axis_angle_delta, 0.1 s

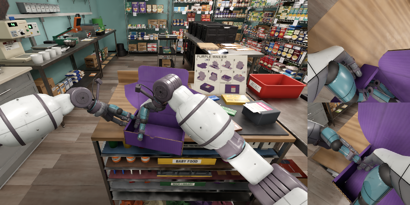R 737 63 59, -37 34 -87, 93 14 -34, 119, tips 22 -14 152, 34 120 156, 6 131 154. L 804 113 63, -9 -93 -36, -56 -25 79, 39, tips 27 -25 153, 29 -84 153, 6 -86 154. Base. Head 0 31. Camera 224 0 515, 85 0 -52, 0 -100 0

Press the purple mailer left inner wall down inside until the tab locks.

right position: 0.0 -0.2 0.0; rotation: 0.46 0.02 0.89 0.5; thumb: 0.0 0.1 0.1; index: 0.1 0.3 -0.1; middle: 0.0 0.0 0.0
left position: 0.0 0.1 -0.8; rotation: 0.88 -0.15 0.44 1.7; gripper: 2.7; thumb: -0.5 -1.1 -0.1; index: 0.0 -0.1 0.0; middle: 0.0 0.0 0.0
base: 0.0 0.0 0.0
